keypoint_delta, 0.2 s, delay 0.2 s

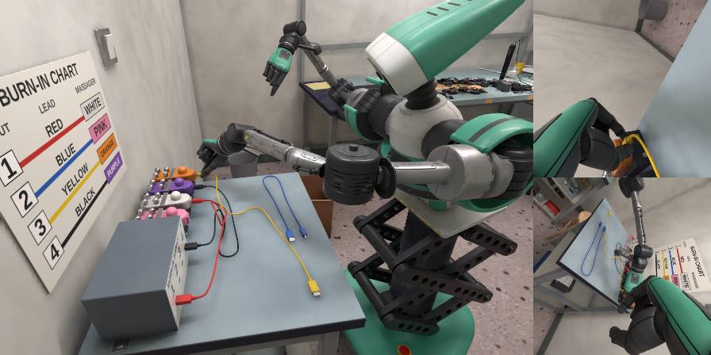R 13 247 1040, -43 90 4, -11 -1 -99, 11, tips 15 28 124, 15 66 126, 7 43 74, -10 40 66, -21 39 59. L -215 432 807, -66 74 -13, 20 1 -98, 0, tips 15 -37 124, 16 -57 126, 7 -45 63, -10 -43 56, -22 -41 51. Base. Camera 489, -2 49 87, 100 4 0

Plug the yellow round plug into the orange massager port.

R498500499500501496501501505t500500500i500500500m500500500r500500500l500500500 L489502495501499498500499498t505472487i506528487m500500501r500500500l500500500 B500500500
